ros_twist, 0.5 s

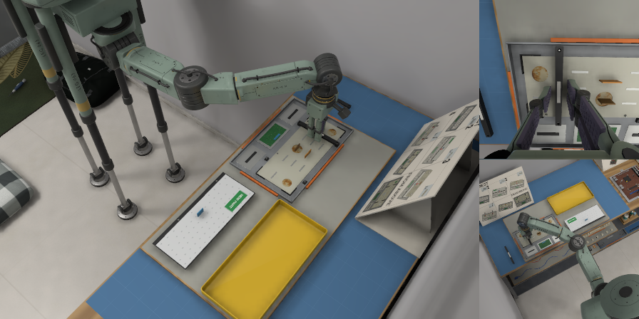R 833 270 36, 0 0 -100, 13 -99 0, 28. Camera 1366 -527 1165, -44 39 -80, 69 72 -3

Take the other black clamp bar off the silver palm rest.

twist: {linear: {x: 0.001, y: 0.001, z: -0.001}, angular: {x: 0.00, y: -0.01, z: 0.00}}
gripper: {position: 0.000}
